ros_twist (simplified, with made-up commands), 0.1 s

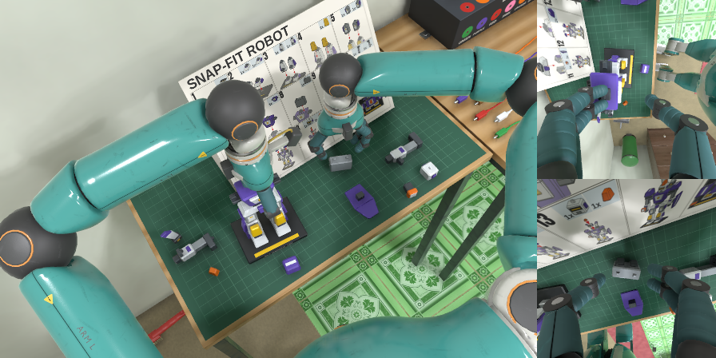R 525 -162 67, 0 -2 -100, -5 -100 2, 58, tips 0 -38 146, 12 37 147, -12 37 147. L 410 35 225, 1 0 -100, -100 -10 -1, 51, tips 0 35 145, 12 -33 146, -12 -34 146. Base. Camera 64 62 898, 48 -6 -88, -34 -93 -12

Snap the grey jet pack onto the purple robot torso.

right_twist: {linear: {x: 0.000, y: 0.000, z: 0.000}, angular: {x: 0.00, y: 0.00, z: 0.00}}
right_gripper: {position: 0.058}
right_thumb: {thumb_x: 0.000, thumb_y: 0.000, thumb_z: 0.000}
right_index: {index_x: 0.000, index_y: 0.000, index_z: 0.000}
right_middle: {middle_x: 0.000, middle_y: 0.000, middle_z: 0.000}
left_twist: {linear: {x: -0.011, y: -0.006, z: -0.035}, angular: {x: 0.00, y: 0.00, z: 0.00}}
left_gripper: {position: 0.052}
left_thumb: {thumb_x: 0.000, thumb_y: 0.000, thumb_z: 0.000}
left_index: {index_x: 0.000, index_y: 0.000, index_z: 0.000}
left_middle: {middle_x: 0.000, middle_y: 0.000, middle_z: 0.000}
cmd_vel: {linear: {x: 0.000, y: 0.000}, angular: {z: 0.00}}
